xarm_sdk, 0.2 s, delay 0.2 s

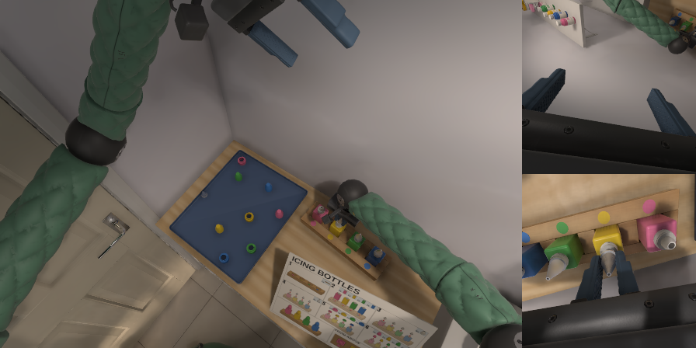R 763 -427 136, 0 0 -100, 48 88 0, 19. L 659 -282 913, 0 -75 -67, 42 61 -68, 110. Base. Camera 335 -315 1169, 46 17 -87, 25 -97 -6
right.set_servo_cartesian([763.2, -427.3, 136.2, 180.0, -0.1, 151.3])
right.set_gripper_position(144)
left.set_servo_cartesian([658.7, -281.7, 913.1, -134.6, 18.3, 163.1])
left.set_gripper_position(850)
base.move(0.0, 0.0, 0.0)

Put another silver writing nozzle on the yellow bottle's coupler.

right.set_servo_cartesian([763.2, -427.1, 119.7, 180.0, -0.2, 151.3])
right.set_gripper_position(229)
left.set_servo_cartesian([659.2, -281.5, 913.0, -134.6, 18.3, 163.1])
base.move(0.0, 0.1, 0.0)
